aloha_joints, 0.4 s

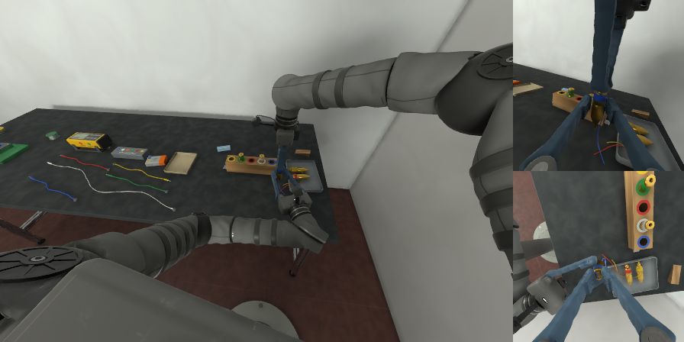R joints 114 -5 -124 69 151 -82 161, 559 78 196, 0 0 -100, 98 20 0, 12. L joints 38 9 -78 99 6 -148 -38, 553 73 149, 85 53 0, 53 -85 -1, 29. Camera 97 24 628, 66 21 -72, 30 -95 0
[0.655, 0.149, -1.357, 1.726, 0.102, -2.585, -0.671, 0.24, 1.991, -0.087, -2.161, 1.212, 2.638, -1.426, 2.814, 0.10]

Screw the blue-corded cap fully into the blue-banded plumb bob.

[0.719, 0.260, -1.464, 1.849, 0.111, -2.474, -0.690, 0.24, 1.891, -0.029, -1.984, 1.215, 2.495, -1.566, 2.200, 0.00]
